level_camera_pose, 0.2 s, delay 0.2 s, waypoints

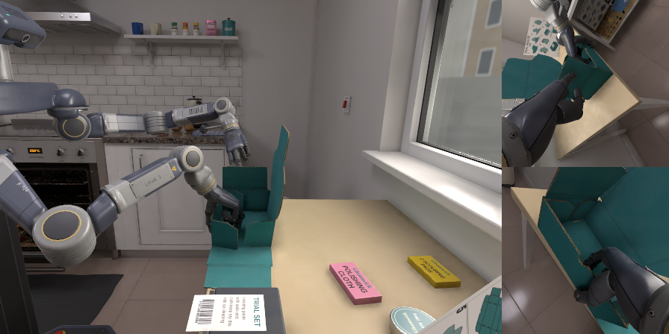R -77 391 783, -6 100 -3, 90 7 43, 43, tips 15 16 124, 23 71 125, 6 79 125, -10 41 65, -22 39 58. L -32 287 1039, 38 92 6, -1 -6 100, 49, tips 27 -83 87, 26 -144 96, 4 -150 106, -10 -37 59, -21 -38 54. Base. Camera 1231, 0 26 97, 100 -1 0
R481598446494600497590507543043t500500500i500500500m500500500r500500500l500500500 L492572510538592506499494600049t500500500i500500500m500500500r500500500l500500500 B500500500

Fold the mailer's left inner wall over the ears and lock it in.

R480599446494600497590507543044m500501501r500500499 L492572510538592507498493600053t500500501m503491489r499499500l501500500
